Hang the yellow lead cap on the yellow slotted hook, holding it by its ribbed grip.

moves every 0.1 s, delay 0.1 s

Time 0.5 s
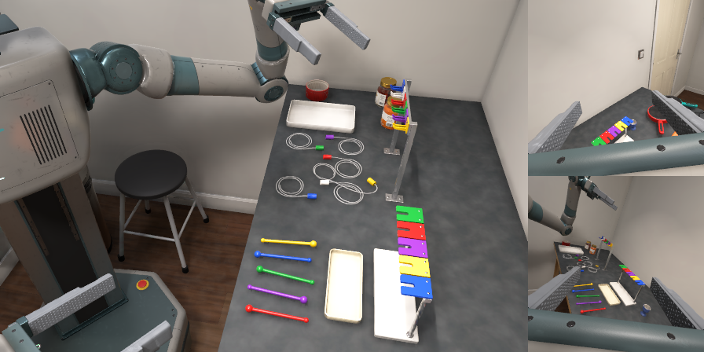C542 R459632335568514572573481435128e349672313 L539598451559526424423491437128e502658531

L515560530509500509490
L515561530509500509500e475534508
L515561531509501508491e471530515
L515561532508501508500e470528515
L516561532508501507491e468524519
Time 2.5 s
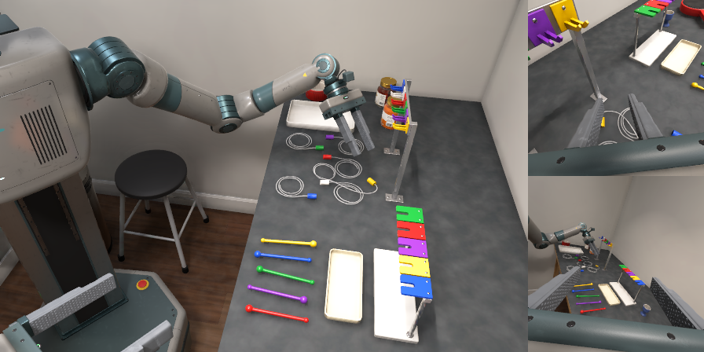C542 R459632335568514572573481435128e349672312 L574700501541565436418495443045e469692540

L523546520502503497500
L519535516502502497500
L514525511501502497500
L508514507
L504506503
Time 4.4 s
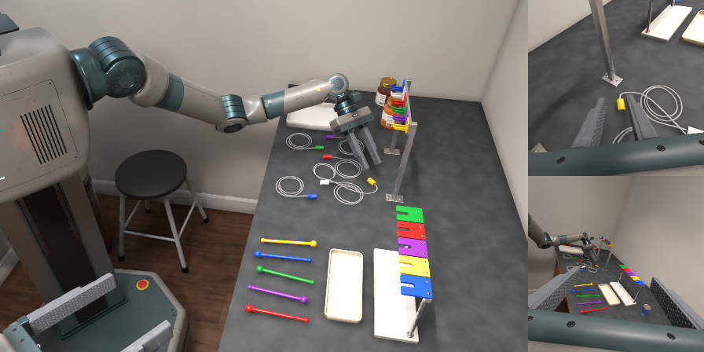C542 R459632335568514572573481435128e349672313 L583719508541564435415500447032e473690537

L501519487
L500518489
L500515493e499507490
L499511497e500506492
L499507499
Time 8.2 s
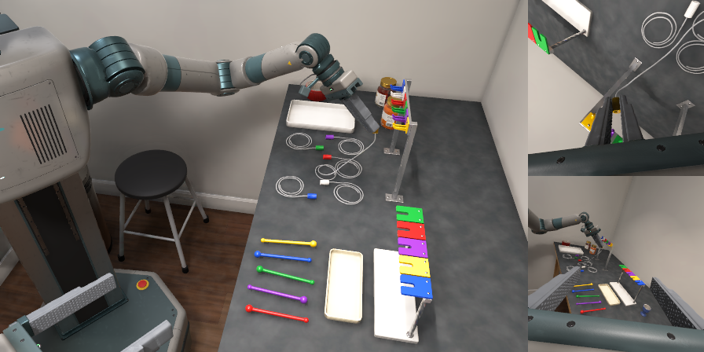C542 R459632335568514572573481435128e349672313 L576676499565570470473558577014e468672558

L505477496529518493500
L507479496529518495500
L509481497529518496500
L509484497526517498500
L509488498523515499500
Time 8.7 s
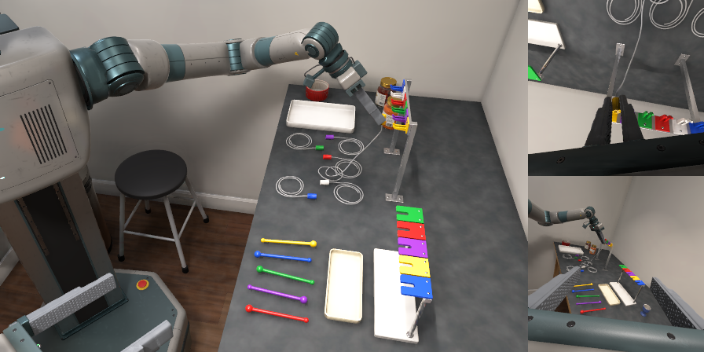C542 R459632335568514572573481435128e349672313 L579668497564575483501521598015e478655560

L508491499517511500500
L506494499512508500500
L503496500507505500500
hold
hold
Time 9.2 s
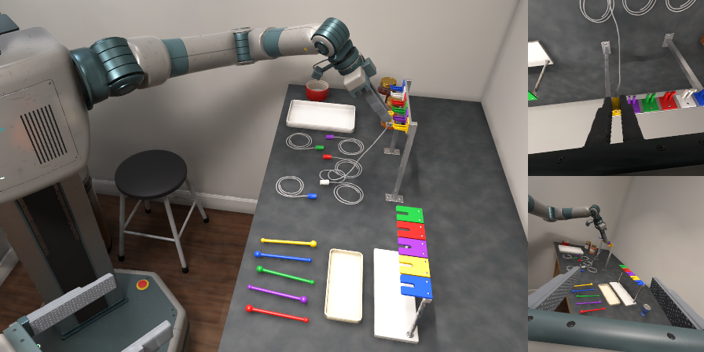C542 R459632335568514572573481435128e349672313 L582665496563577490515501599015e484645559

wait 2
L499499497
L499500494
L501500493
L503500494
L506499496
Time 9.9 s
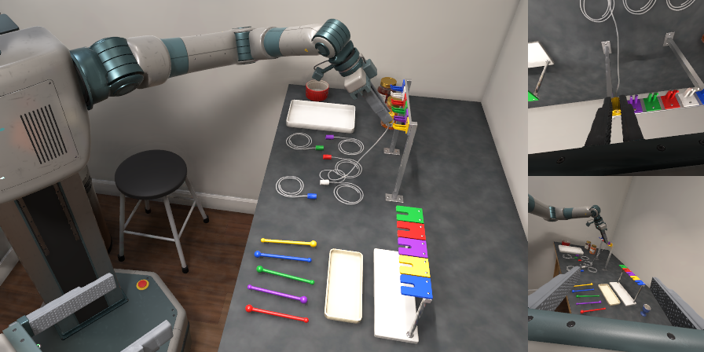C542 R459632335568514572573481435128e349672313 L583665495563577490515500599015e485644558

L509499497
L510498498
L511499498500500499500
L510499499
L510499499
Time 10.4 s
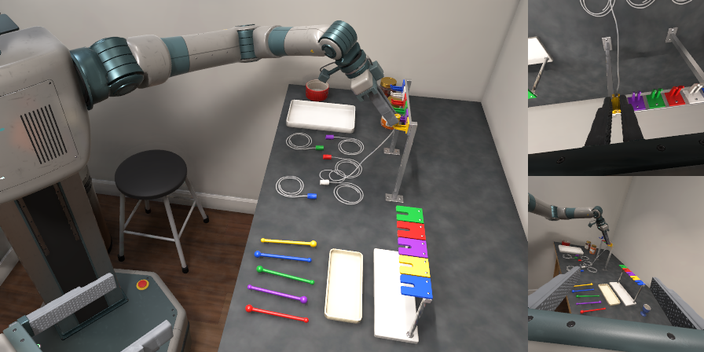C542 R459632335568514572573481435128e349672313 L587666494563577490515500599015e487642557

L508500499
L505502499
L502503500
L500503500
L499502500
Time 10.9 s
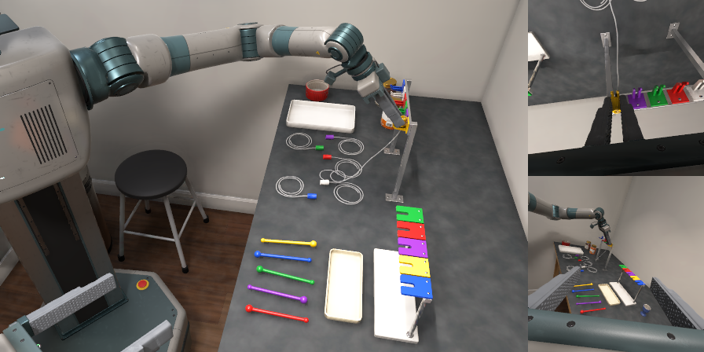C542 R459632335568514572573481435128e349672313 L590667493563577490515500599015e489640556

hold
hold
L498500500500500501515
hold
hold
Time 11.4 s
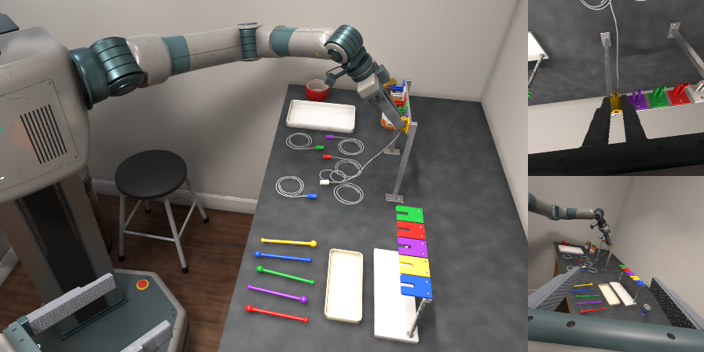C542 R459632335568514572573481435128e349672313 L591668493563577490515500599030e489640556

hold
hold
L493494501
L487489502500500499509
L477481504
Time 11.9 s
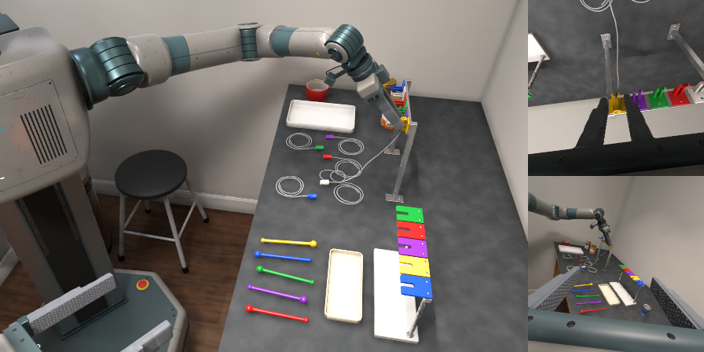C542 R459632335568514572573481435128e349672313 L590667493563577490515500599030e489640556

L468474505500500500525
L460468506
L457466507500500500512
L461469506
L469475505
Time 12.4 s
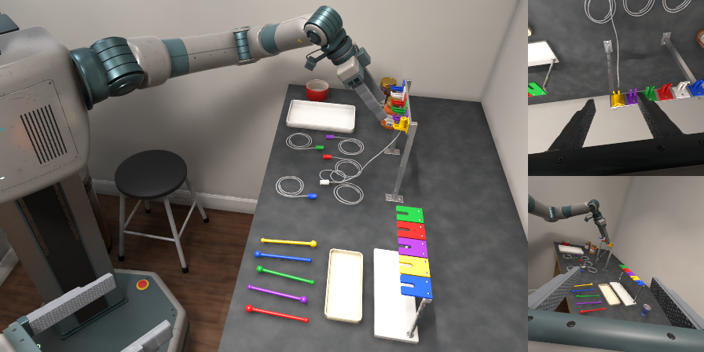C542 R459632335568514572573481435128e349672313 L576656495563577490515500599076e485645558

L480485503
hold
hold
hold
hold
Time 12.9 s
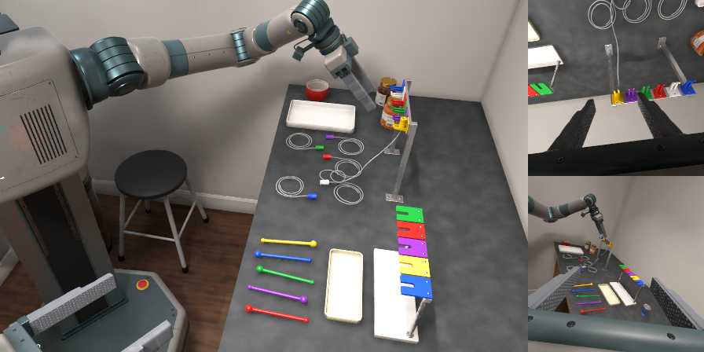C542 R459632335568514572573481435128e349672313 L570652496563577490515500599076e483647559

hold
hold
hold
hold
hold
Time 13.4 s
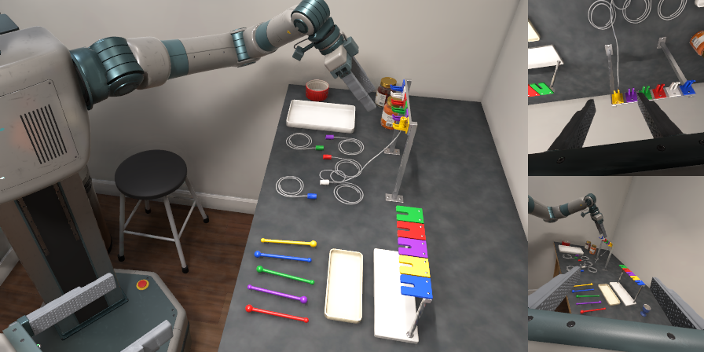C542 R459632335568514572573481435128e349672313 L570651496563577490515500599076e483646559

done
